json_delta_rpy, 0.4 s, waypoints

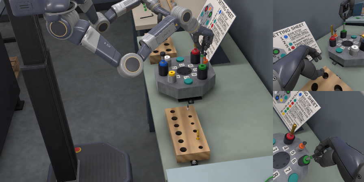R 650 -65 1021, 5 2 -100, 90 43 5, 4, tips 15 37 124, 24 56 125, 6 57 125, -10 43 56, -22 42 50. L 541 289 952, -1 -48 -88, -90 39 -21, 30, tips 15 -25 124, 24 -69 125, 6 -69 125, -10 -40 66, -22 -39 60. Base. Camera 302 -1462 1820, 2 81 -58, 99 -8 -9

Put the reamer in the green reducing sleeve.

{"right": {"position": {"x": 2.0, "y": -1.4, "z": -21.9}, "rotation": {"roll": -0.1, "pitch": 0.0, "yaw": 0.0}, "grip": 0.00, "thumb": {"thumb_x": 0.6, "thumb_y": 12.4, "thumb_z": -4.1}, "index": {"index_x": -1.3, "index_y": -6.0, "index_z": -1.8}, "middle": {"middle_x": 0.0, "middle_y": -8.0, "middle_z": -4.0}, "ring": {"ring_x": -0.1, "ring_y": 0.3, "ring_z": -0.1}, "little": {"little_x": 0.5, "little_y": -0.4, "little_z": 0.4}}, "left": {"position": {"x": 0.0, "y": 0.1, "z": -0.1}, "thumb": {"thumb_x": -0.2, "thumb_y": 0.7, "thumb_z": 0.2}, "index": {"index_x": -0.1, "index_y": -0.7, "index_z": 0.1}, "middle": {"middle_x": 0.0, "middle_y": -0.2, "middle_z": 0.3}, "ring": {"ring_x": -0.1, "ring_y": 0.0, "ring_z": -0.4}, "little": {"little_x": 0.2, "little_y": 0.1, "little_z": 0.0}}, "base": {"forward": 0.1, "left": 0.0, "turn_left": 0.0}}
